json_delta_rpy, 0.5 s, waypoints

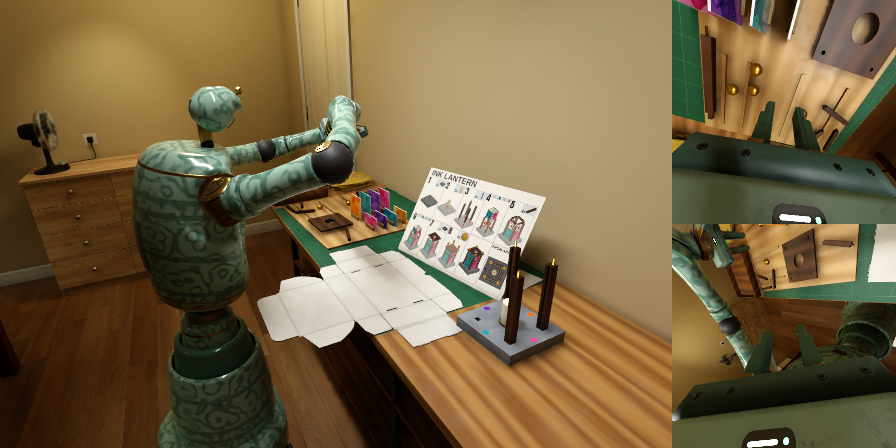R 446 -63 347, -1 71 -71, -2 -71 -71, 34. L 638 282 143, 1 0 -100, -100 -6 -1, 26. Base. Camera -73 -1278 660, 37 84 -39, 90 -43 -6

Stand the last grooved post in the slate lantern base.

{"right": {"position": {"x": 0.9, "y": -0.6, "z": -0.9}, "rotation": {"roll": -0.2, "pitch": 0.0, "yaw": 0.0}}, "left": {"position": {"x": -0.2, "y": -0.6, "z": -1.2}}, "base": {"forward": 49.0, "left": 24.2, "turn_left": -1.1}}
